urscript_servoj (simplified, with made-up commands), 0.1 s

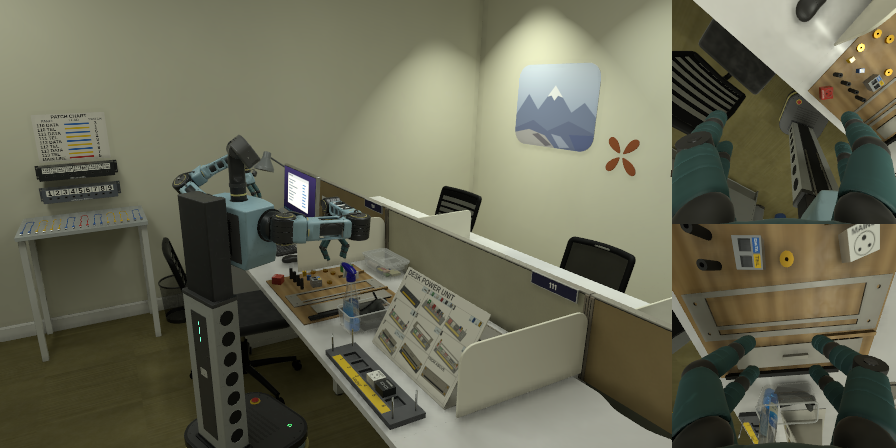R joints 85 32 -86 102 87 -100 95, 440 -111 928, -6 -12 -99, 90 -43 0, 56, tips 18 -36 131, 19 36 131, -19 36 131, -19 -36 131. L joints 149 83 -111 126 -61 116 -22, 310 323 1126, 0 1 -100, 34 -94 -1, 112, tips 19 66 131, 19 -66 131, -19 -66 131, -19 66 131. Torso joints 669. Base. Camera -986 -1552 1672, 68 68 -28, 70 -71 -2
right: servoj([1.4789, 0.5645, -1.4944, 1.7718, 1.5124, -1.7464, 1.6541])
right: rq_move(127)
right: set_thumb([0.018, -0.036, 0.131])
right: set_index([0.019, 0.036, 0.131])
right: set_middle([-0.019, 0.036, 0.131])
right: set_ring([-0.019, -0.036, 0.131])
left: servoj([2.5961, 1.4471, -1.9321, 2.1971, -1.0662, 2.0212, -0.3795])
left: rq_move(0)
left: set_thumb([0.019, 0.066, 0.131])
left: set_index([0.019, -0.066, 0.131])
left: set_middle([-0.019, -0.066, 0.131])
left: set_ring([-0.019, 0.066, 0.131])
set_torso([0.669])
set_base([0.000, 0.000, 0.0000])

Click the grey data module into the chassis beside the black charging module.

right: servoj([1.4000, 0.3231, -1.5655, 1.6056, 1.4257, -1.6557, 1.7457])
left: servoj([2.5949, 1.4509, -1.9333, 2.1998, -1.0679, 2.0195, -0.3802])
set_torso([0.670])
set_base([0.000, 0.000, 0.0002])
